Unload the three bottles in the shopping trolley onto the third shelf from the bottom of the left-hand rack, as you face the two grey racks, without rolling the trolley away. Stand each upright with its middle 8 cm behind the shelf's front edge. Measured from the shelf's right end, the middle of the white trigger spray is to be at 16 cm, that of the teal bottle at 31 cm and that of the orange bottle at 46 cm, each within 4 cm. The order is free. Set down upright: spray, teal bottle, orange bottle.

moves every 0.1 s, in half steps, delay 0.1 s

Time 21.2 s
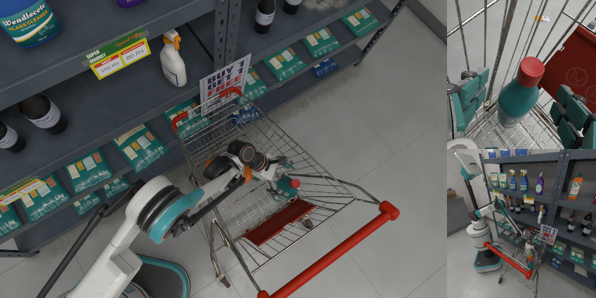C570 R570784319572567481470505405096e475660271

R511566495504492508500
R512572494
R512568494500496503500
R509558494500498503500
R506546495
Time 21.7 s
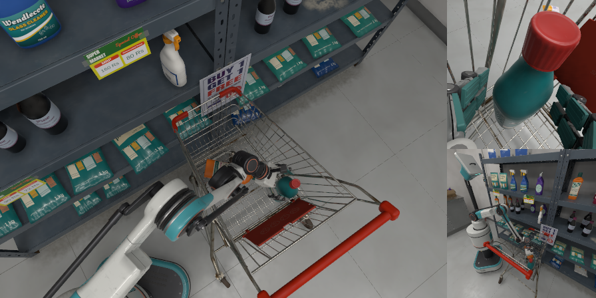C570 R574803318570570485474506404096e481674273

R505532496
R504522498
R501510498
hold
hold
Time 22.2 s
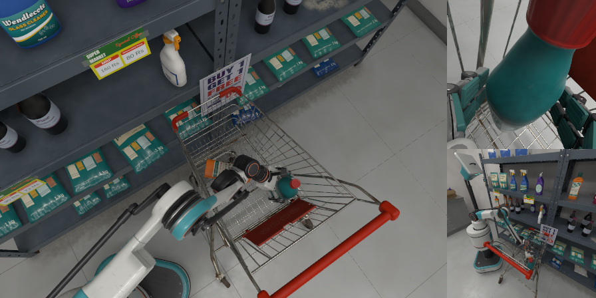C570 R575809317570570485474506404096e483680274

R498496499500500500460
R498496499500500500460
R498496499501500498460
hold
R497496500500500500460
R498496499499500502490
